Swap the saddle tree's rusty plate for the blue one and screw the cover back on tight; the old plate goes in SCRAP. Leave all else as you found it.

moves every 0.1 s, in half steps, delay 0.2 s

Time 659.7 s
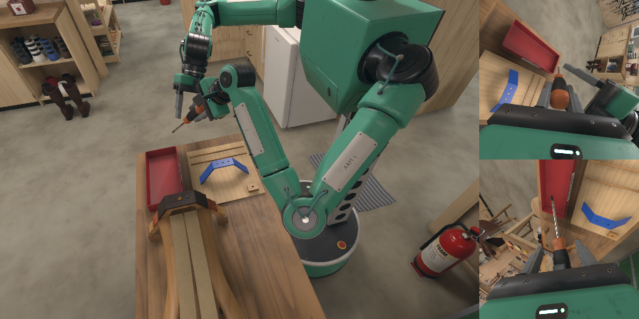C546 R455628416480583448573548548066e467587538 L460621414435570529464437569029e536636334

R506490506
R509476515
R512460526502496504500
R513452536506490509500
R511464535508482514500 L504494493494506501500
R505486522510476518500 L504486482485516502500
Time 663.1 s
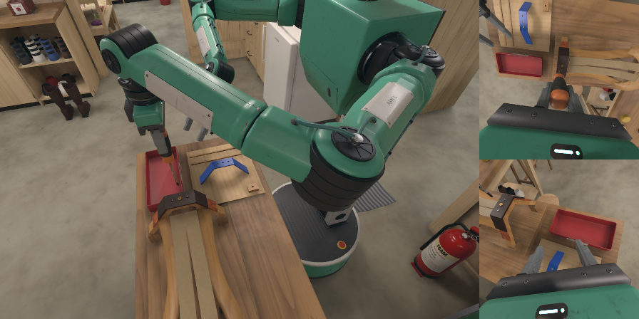C546 R456642413453577456431500573066e464577526 L453601356499600501517501401029e533567311

L503498499500500500500
hold
L502498504
hold
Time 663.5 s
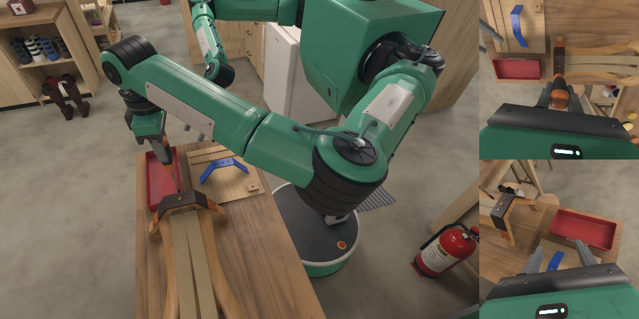C546 R456642413453577456431500573066e464577526 L454604354500600500512500401029e534568310

hold
L502498504
hold
hold
hold
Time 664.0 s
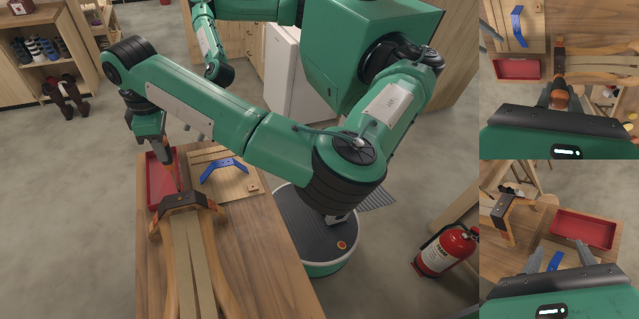C546 R456642413453577456431500573066e464577526 L454604354500600500512500401029e534568310

L498506499
L496516495
L498520496
L500518500
L503518502
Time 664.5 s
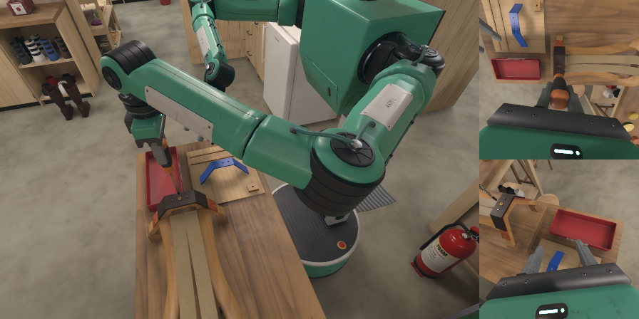C546 R456642413453577456431500573066e464577526 L453606353500600500512500401029e533569310

L503516502500494500500
L503508499500454500500
L504502500500412500500
L506500499498390499500
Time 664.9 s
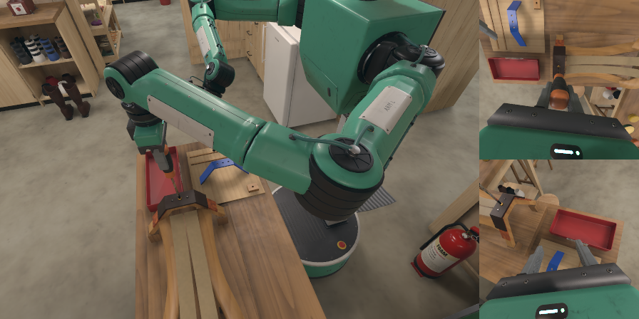C546 R456642413453577456431500573066e464577526 L453610353500600500517500401029e534571310

L504500500498386499500
L506500499498386499500e499494502
L507500500497386501500
L508500502497386501500
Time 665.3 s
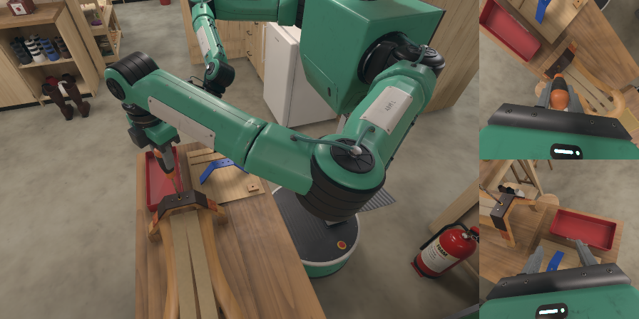C546 R456642413453577456431500573066e464577526 L453610353500600500582500442029e534571310

L508500502498386499500
L505500503498386499500
L505500503498386499500
L506500506497384498500e494492506
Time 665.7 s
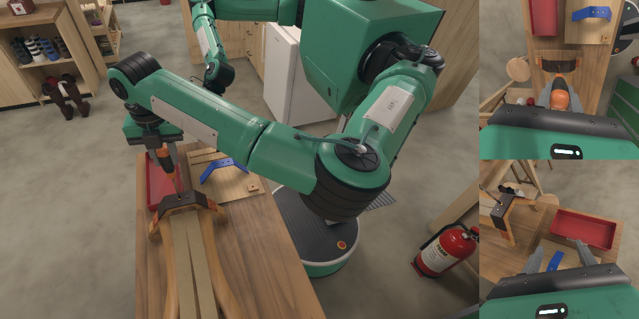C546 R456642413453577456431500573066e464577526 L454610353499600501598501521029e535570309

L506500506497384498500
L504500505498386499500
L504500505498386499500
R502498501 L502500504499386497500
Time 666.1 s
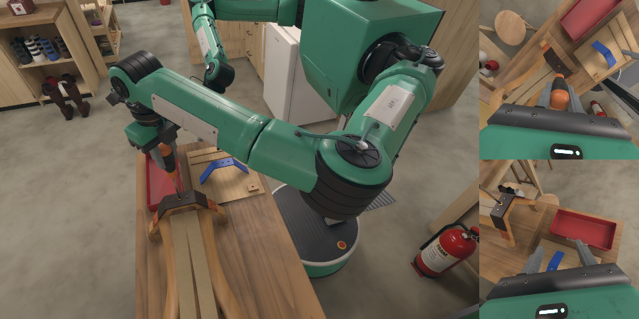C546 R456642413453577456431500573066e464577526 L454610354499600500550500587029e535569309

L501500506499386497500
L501500506499386497500
L501500506498386499500e490492508
L501500506499386497500
